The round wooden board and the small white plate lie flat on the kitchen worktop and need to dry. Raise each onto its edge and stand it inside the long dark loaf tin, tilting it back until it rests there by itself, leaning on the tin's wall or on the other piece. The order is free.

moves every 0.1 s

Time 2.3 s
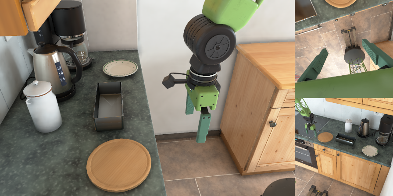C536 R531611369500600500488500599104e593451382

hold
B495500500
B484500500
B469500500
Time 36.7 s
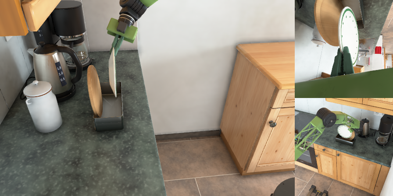C536 R463601453466565432594531483003e576498465

hold
R500501500
R501512501499500501500
R503525501
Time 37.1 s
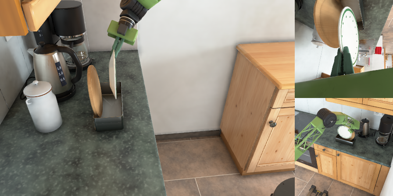C536 R463605453466564432593532483003e576499465

R504532500499500501500
R504532500500501502500
R505528500500501503500
R507524501499500504500
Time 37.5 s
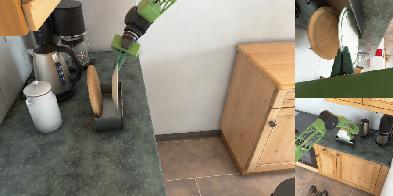C536 R465619453463563432592535482003e573505466

R508517501498500505500
R509511501498500506500
R509505500499500507500
R508503501499500506500
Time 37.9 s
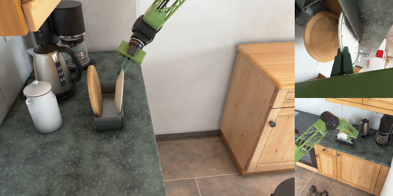C536 R468624454457558431588544481003e573506469

R505501501499499504500
R502501500
hold
R500500500500500500510
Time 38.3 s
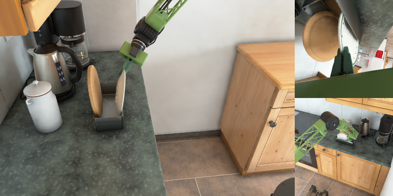C536 R469624454456557431587546482003e573506469

R500500501500500500506
hold
R500500500
hold
hold
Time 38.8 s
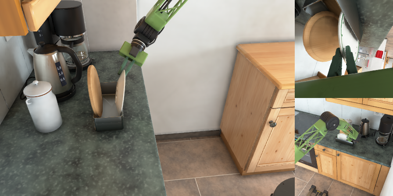C536 R469624454456557431587546482012e573506469

R500500500500500500518
hold
hold
hold
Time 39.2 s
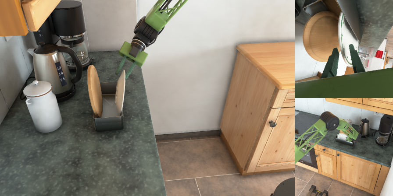C536 R469624454456557431587546482030e573506469

hold
hold
R505494507
R511487515
R514482521
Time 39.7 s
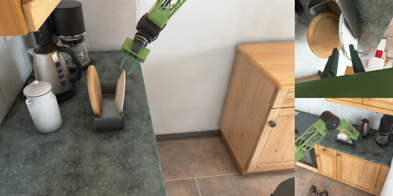C536 R472620459456557431587546482030e576504471

R516482521500500500523
R524483519
R532482517500500500540
R538483514500500499540
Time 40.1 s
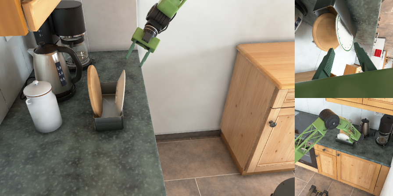C536 R484613467455557431587546481063e583495476

R540485511500500499540
R535487508500500500534
R527491506
R515496503
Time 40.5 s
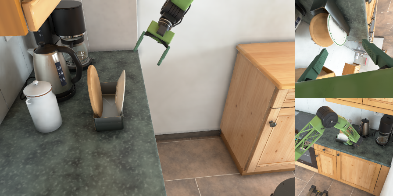C536 R498608470455557431587546481104e593484479

R505499501
hold
hold
hold
